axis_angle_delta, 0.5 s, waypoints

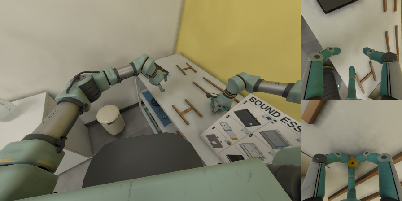R 405 -483 785, 0 0 -100, 59 -81 0, 17, tips 0 -15 130, 16 8 131, -15 8 131. L 602 -159 873, 27 -46 -85, 44 -73 53, 64, tips 0 40 146, 34 -20 147, -35 -20 146. Base. Head -8 51. Camera 101 -14 1341, 62 -9 -78, -14 -99 0

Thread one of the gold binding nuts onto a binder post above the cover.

right position: 0.0 0.0 4.5; gripper: 0.2; thumb: 0.0 0.9 -0.6; index: -1.6 -0.8 -1.1; middle: 1.3 -0.7 -0.9
left position: 0.0 0.0 0.0; gripper: 6.3; thumb: 0.0 0.0 0.0; index: 0.0 0.0 0.0; middle: 0.0 0.0 0.0
base: 0.0 0.0 0.0
